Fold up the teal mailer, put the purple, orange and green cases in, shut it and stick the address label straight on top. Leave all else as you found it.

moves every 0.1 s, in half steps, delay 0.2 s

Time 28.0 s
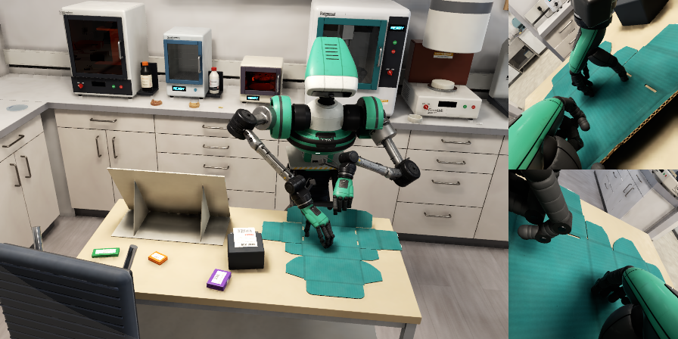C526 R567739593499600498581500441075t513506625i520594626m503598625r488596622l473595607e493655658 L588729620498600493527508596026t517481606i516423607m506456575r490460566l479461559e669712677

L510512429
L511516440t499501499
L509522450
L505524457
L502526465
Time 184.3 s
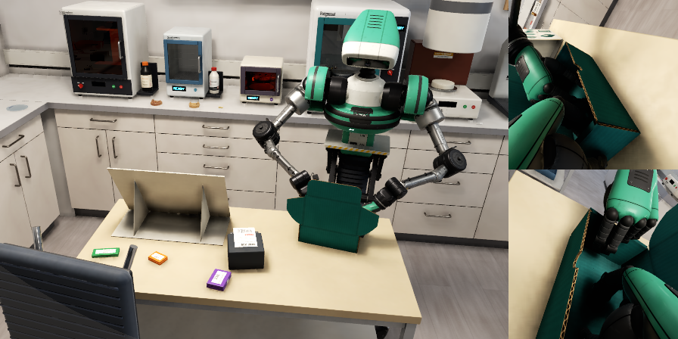C526 R573739604500600499585499447033t515526623i523575624m506574624r490540565l479540558e518678690 L605736597491596472595500470009t515468624i523443624m506446623r489457553l478458550e699685646

hold
Lt501489498
hold
hold
Lt501489497
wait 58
L500530500t501491497i500498500m500499500r500500503l500500501
L500524500t500497499i501494501m500494501r500502507l501501504
L500518500t500504499i501490501m500489501r501503511l501502507
L500508500t500506500i501491501m500488501l501502507
L501484498t501506500r500501510
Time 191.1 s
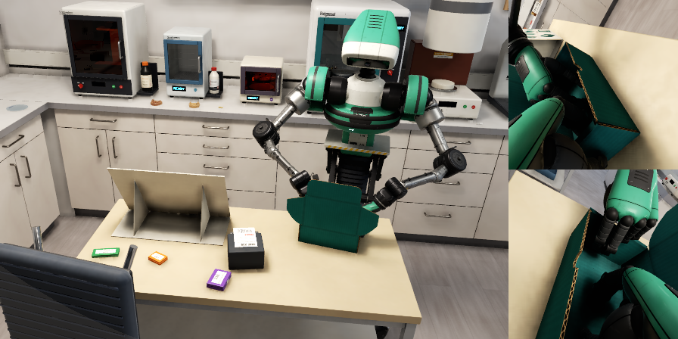C526 R573739604500600499585499447033t516526623i523575624m506574624r490540565l479540558e518678690 L605736597491596473595500470014t515469625i523439625m506441624r489458554l478459553e699685646

L499460497r500500509l501501503
L495436496t500502500r500499506
L498430495502496501500r500500502
L506438489507478505500r500500499
L515448482509458510500
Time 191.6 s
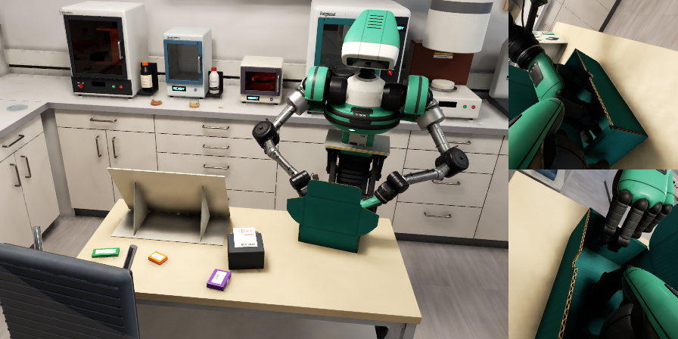C526 R573739604501600499585499447033t516526623i523575624m506574624r490540565l479540558e518678690 L605726597492596474595500470029t515475624i524432625m506431625r490460568l479461560e701682644

R490538509 L526444475510448512500
L534428470510446512500
L540416465510444512500
L543416464510444512500
L540426455510444512500
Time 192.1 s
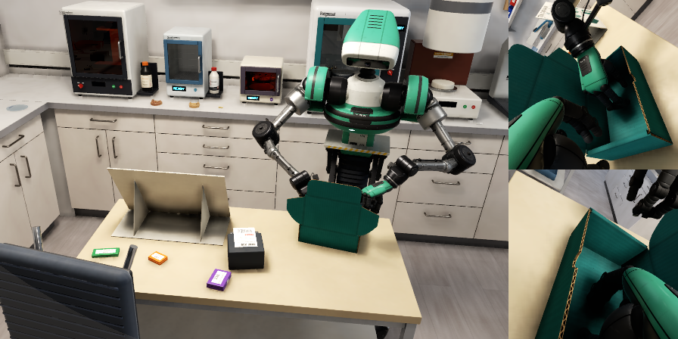C526 R573739604500600499585499447033t516526623i523575624m506574624r490540565l479540558e518678690 L612709592492597479599510509029t515475624i524432625m506431625r490460566l479461560e709678646

L531436443513446511500
L502458435512446513500
L477476434510444512500
L465490443509444510500
L469500455509448510500
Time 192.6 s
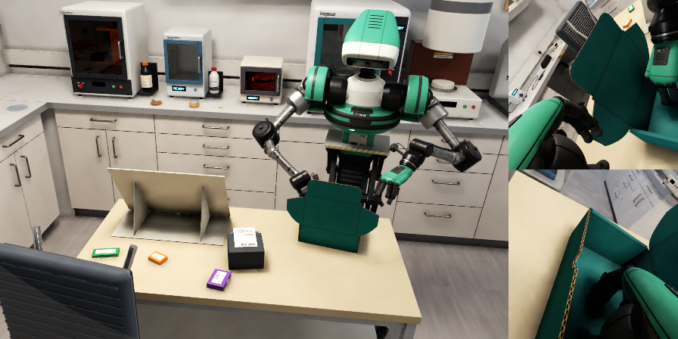C526 R573739604500600499585499447033t516526623i523575624m506573624r490540565l479540558e518678690 L618692580490598484581517556029t515476624i524432625m506431625r490460566l479461560e707677643

L480528474506466506500
L490556488
L496572494
L497574497
L497572497
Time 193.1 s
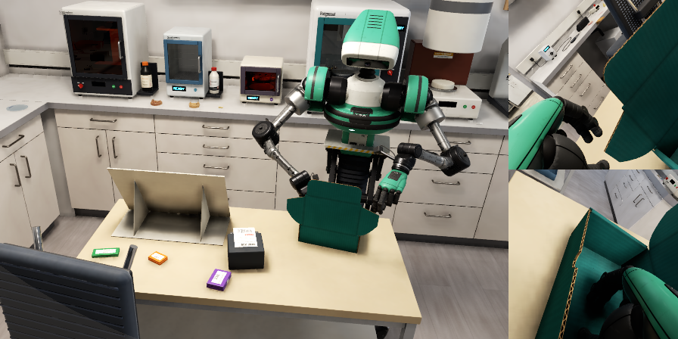C526 R573739604500600499585499447033t516526623i523575624m506574624r490540565l479540558e518678690 L614698573489598487560517578029t515476624i524432625m506431625r490460566l479461560e700682643

L497568501
L508546526
L519520554
L522504569497500503500
L515506571494500506500
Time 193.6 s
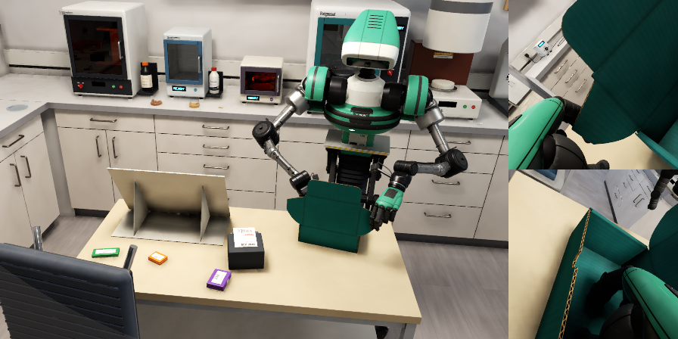C526 R573739604500600499585499447033t516526623i523575624m506573624r490540565l479540558e518678690 L615712577489598486560518578029t515476624i524431625m506431625r490460566l479461560e705686650

L498508565488500510500i499504499
L481508559483500513500
L463508549483500513500i499504499
L451506536483502511500t500499500i500503500
L446506521488502510500
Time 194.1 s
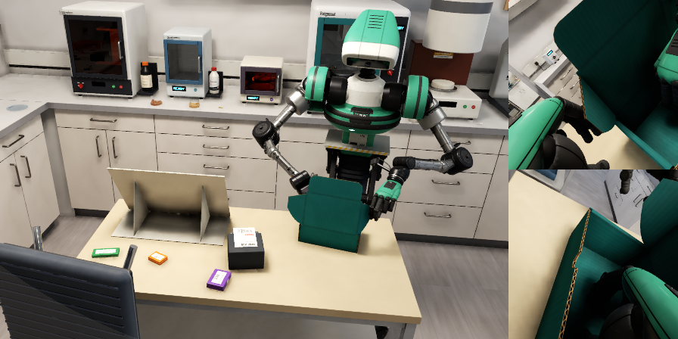C526 R573739604500600499585499447033t516526623i523575624m506573624r490540565l479540558e518678690 L616713594481595475557531576029t515476624i523431625m506431625r490460566l479461560e712690663

L448506509491500507500e469522508
L466504500e478512501
L487500500i501499500
L510488508
L524476517i500498500
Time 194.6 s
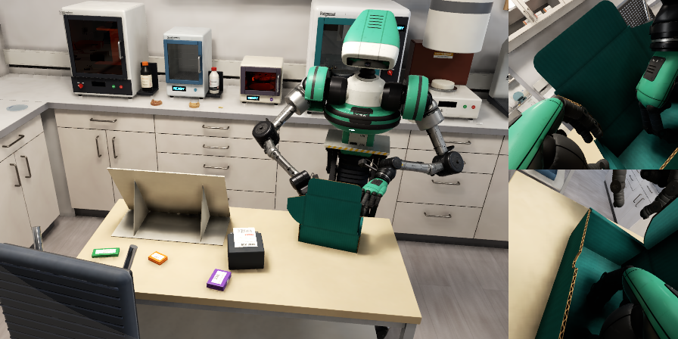C526 R573739604500600499585499447033t516526623i523575624m506573624r490540565l479540558e518678690 L605713598475591468555541573027t515475624i523434625m506431625r490460566l479461560e707695666

L531468522
L531468522
L519480513
hold
hold
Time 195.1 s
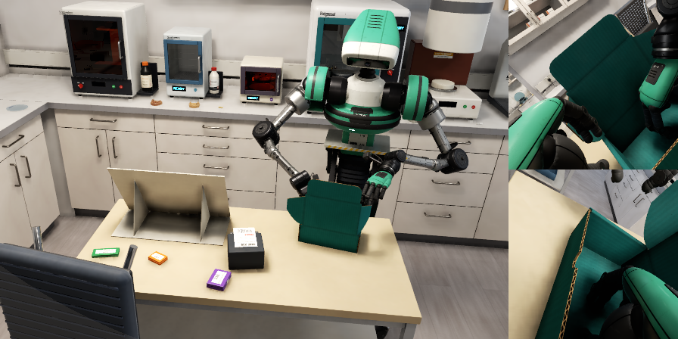C526 R573739604500600499585499447033t516526623i523575624m506573624r490540565l479540558e518678690 L612706604475591467555541573028t515475624i523432625m506431625r490460566l479461560e714691669

hold
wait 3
L495500496
hold
hold
hold
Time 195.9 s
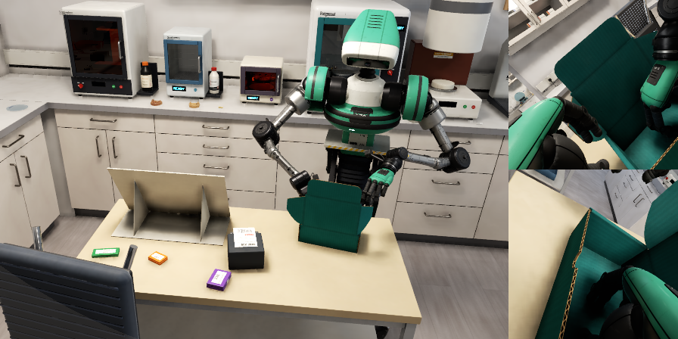C526 R573739604500600499585499447033t516526623i523575624m506573624r490540565l479540558e518678690 L612706604475591468555541573028t515475624i523432625m506431625r490460566l479461560e714691668

R488524509t500504500i500495501m500494500r500500499 Lt500506500i500494500m500494500
R488506509t501516497i500489500m500489499r500501498l500500498 Lt500507500i500493500m500493500
R490474505t502529490i499482497m500483495r500500497
R492440497t503528489i498480496m500485495r500500497l501500498 L496502499501502498500t500503500
R496412492t498484505i501503502m500506503r500500502l500500502 L484508498507510492500
R499440496l500500502 L484510498508510490500
R499476497t498477507
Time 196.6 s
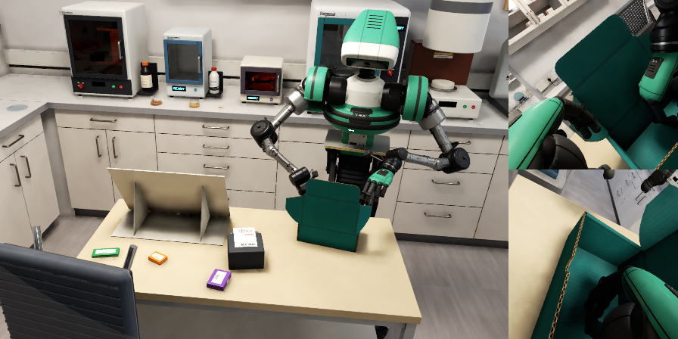C526 R571731604498600501585502447000t517551615i522560622m506557620r490540562l479540556e515674690 L611706603476592469557540572042t515482624i524425625m506424625r490460566l479461560e713691666

Ri500503500r500500502l500500501
hold
hold
R501482498 L492504499504504495500
R500466500 L480512497510510491500
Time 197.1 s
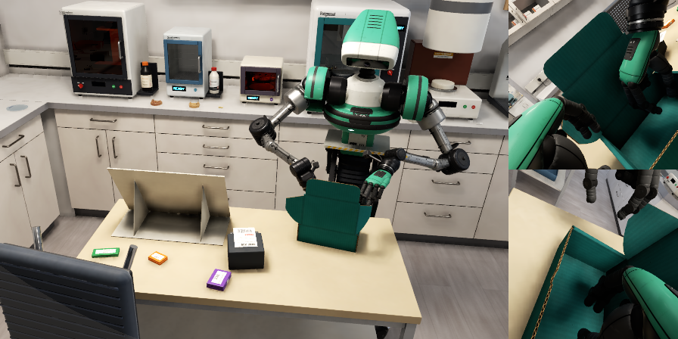C526 R571726604498600501585502447028t515526624i524569625m506568625r490540566l478540559e515673689 L609707603478594472561535571042t515482624i524425625m506424625r490460566l479461560e712691664

R491456514498508499500 L454528492514516486500
R478454532496518499500 L433540491518522481500
R457438548495532496500 L427542491521524478500
R440424555493542495500 L432538493521524476500
R423416549491548495500 L445530493521524476500
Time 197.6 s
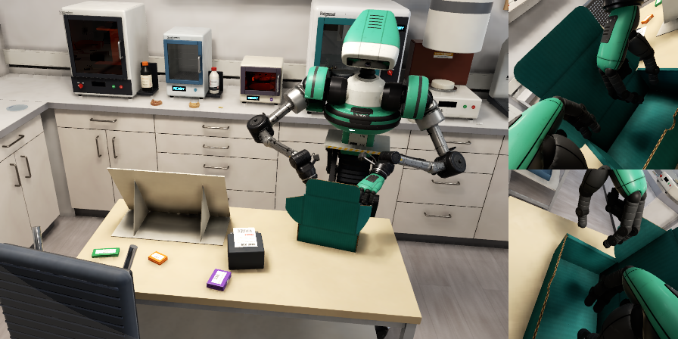C526 R569716608499600499580501440028t515525624i523569625m506568625r490540566l478540559e508668697 L599714602487598485573520566042t515482624i524425625m506424625r490460566l479461560e699691653

R415418535491550495500 L457522495520522480500
R410424502492552493500 L476512496513514488500
R414434467492550493500
R431454437491550495500
R450472420491550497500
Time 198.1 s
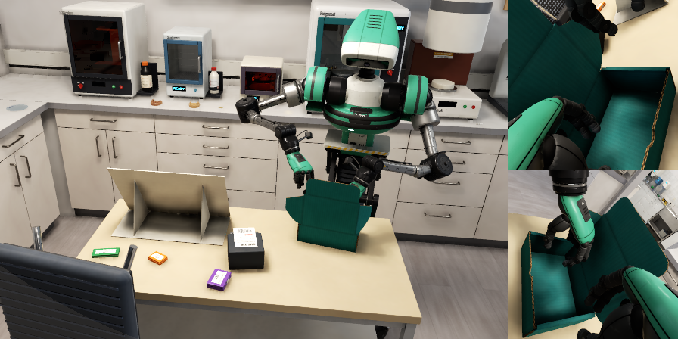C526 R548696615502600491547491412028t515525624i523569625m506568625r490540566l478540559e498655715 L589720601502600502584497554042t515482624i524425625m506424625r490460566l479461560e685688644

R468484425491550495500
R479490441491548495500
R489494466494532498500
hold
hold
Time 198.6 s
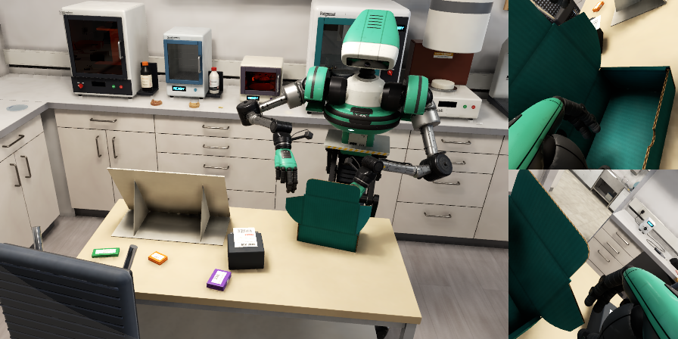C526 R537690598502599483506483402028t515525624i523569625m506568625r490540566l478540559e501660706 L589720601502600502584497554042t515482624i524425625m506424625r490460566l479461560e685688644

hold
hold
hold
L501500503
R502502501 L503500503
L503500503
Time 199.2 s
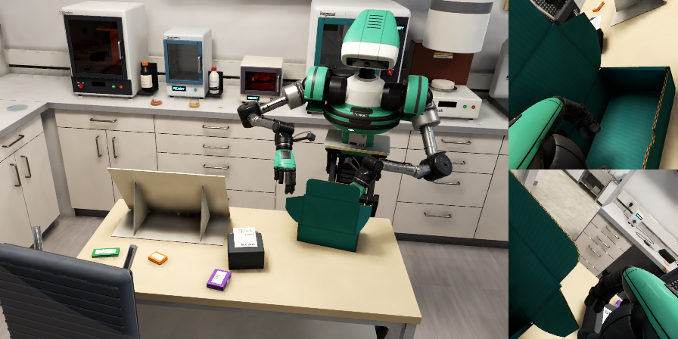C526 R537690597501599483504483402028t515525624i523569625m506568625r490540566l478540559e501660706 L589720601502600501584498554042t515482624i524425625m506424625r490460566l479461560e685688645

hold
hold
L497532503
L494566504500502500500
L492586506
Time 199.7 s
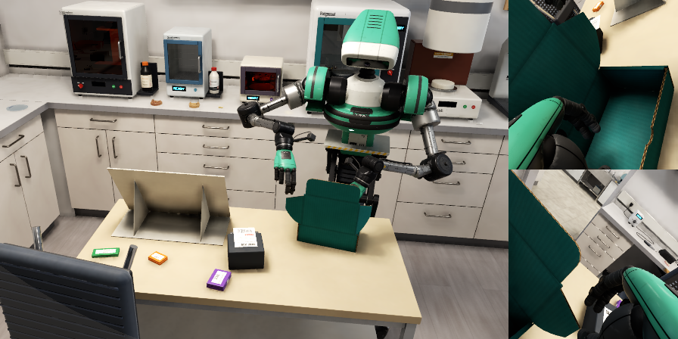C526 R537690597501599483504483402028t515525624i523569625m506568625r490540566l478540559e501660706 L589722602502600501584498554042t515482624i524425625m506424625r490460566l479461560e686689645

L492580504
L495560502
L499536502
hold
hold
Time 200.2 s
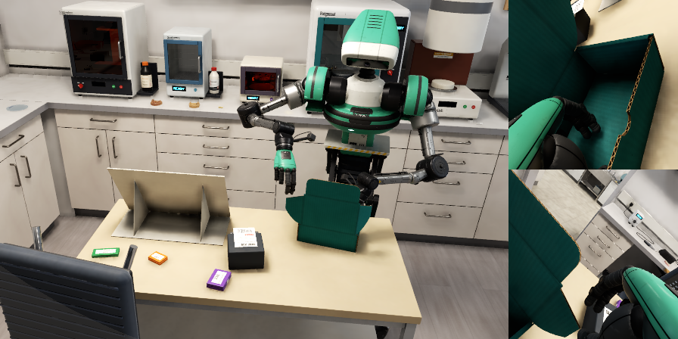C526 R537690597501599483504483402028t515525624i523569625m506568625r490540566l478540559e501660706 L588740603502600502585497553042t515482624i524425625m506424625r490460566l479461560e684692649

hold
L500502500
L500504500
L500518500
L500530500
L504532501i501498501
Li501497501m501499501
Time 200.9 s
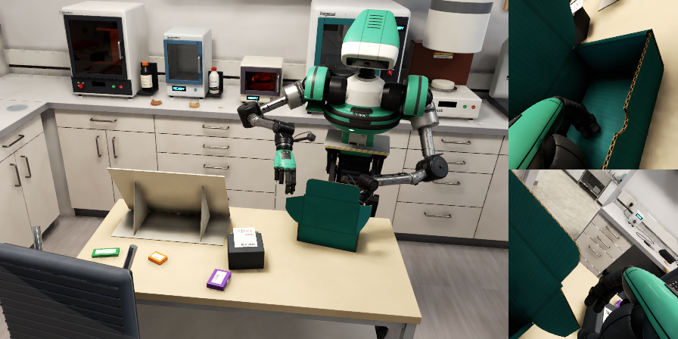C526 R537690597501599483504483402028t515525624i523569625m506568625r490540566l478540559e501660706 L587740602501600501585499553042t515483624i523426625m506425625r490460566l479461560e684693650

R498502495500500500500 Li501496501
hold
L505532504501502496500t500498500i501495501m500498501
Li500494501
Lt500497500
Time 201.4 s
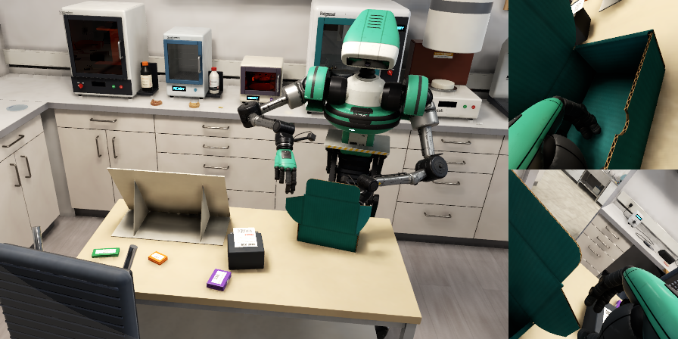C526 R538690598501598483504483402028t515525624i523569625m506568625r490540566l478540559e501660706 L587740602501600501585499553042t515484624i524427625m506425625r490460566l479461560e684693650

R498506495 Li501493502m501497502
R497530497 Lt500497501
R499556497500502500500e501508509 Li501492502
R496570499 Li501492501
R496570499 Li501492501m500497501
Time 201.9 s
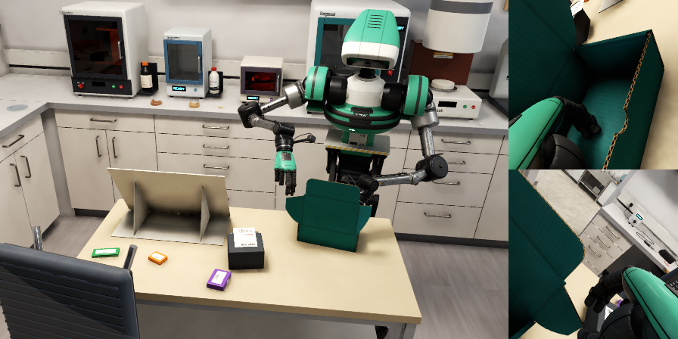C526 R538695598501598482504482402028t515525624i523569625m506568625r490540566l478540559e501661707 L587740602500600500585500552042t515483625i524427626m506425626r490460566l479461560e684693650

R496572499500502500500 Li501491501
R499568504
R505544527 Li501490500
R513518553 Lt499497499
R521504567496500499500 Li501490500
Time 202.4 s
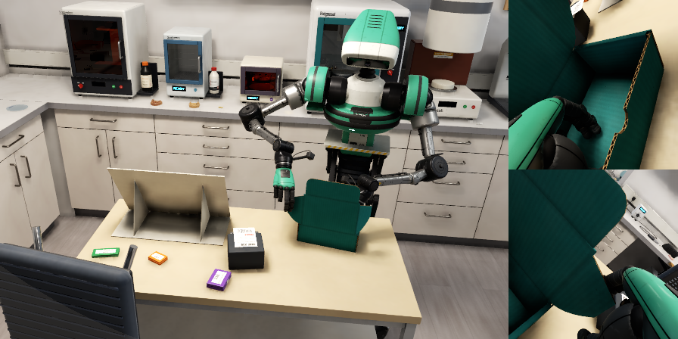C526 R538711601500598482503482402029t515525624i524569625m506568625r490540566l478540559e502665711 L587740602501600500585499552042t515482625i523426626m506425626r490460566l479461560e684693650

R527504567492500499500i500497500 Lm501497501
R537506556485500499500i500495499 Lm501496501
R548508538477500498500i500494499 L504532501
R555508518477500498500i500495499
R558506499479498499500
